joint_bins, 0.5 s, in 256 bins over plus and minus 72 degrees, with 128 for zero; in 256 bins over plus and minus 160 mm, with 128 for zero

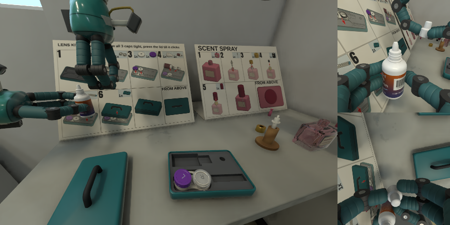R joints 103 27 -65 85 88 -98 -92, 468 43 156, 0 0 -100, -99 16 0, 10, tips 0 -15 129, 12 12 131, -12 13 131. L joints 90 76 -109 106 -131 -36 -66, 495 121 113, 33 -93 -19, -94 -33 1, 26, tips 0 22 145, 12 -21 146, -12 -21 146. Torso joints 445. Base. Head -14 26. Camera 194 -23 216, 87 -22 -44, -25 -97 0

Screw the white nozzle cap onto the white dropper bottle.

141 105 128 92 128 126 37 0 128 127 129 128 128 128 128 127 127 128 128 128 128 128 128 128 23 128 128 128 128 128 128 128 128 128 128 128 128 128 128 128
